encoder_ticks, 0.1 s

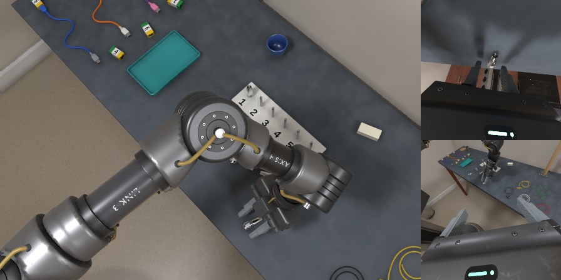R joints 82 34 -52 108 -65 20 -102, 497 -35 323, -4 86 -50, 100 8 5, 110. L joints 99 45 -137 79 -76 48 -38, 404 427 25, -56 -31 -77, 49 -87 0, 42. Torso joints 661. Camera 444 253 1038, -13 34 -93, 99 5 -12
2975,2434,1460,3280,1307,2280,891,110,3174,2562,494,2944,1189,2594,1613,42,661

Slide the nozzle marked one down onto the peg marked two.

2975,2434,1460,3279,1307,2280,891,110,3168,2565,498,2946,1194,2589,1617,42,661
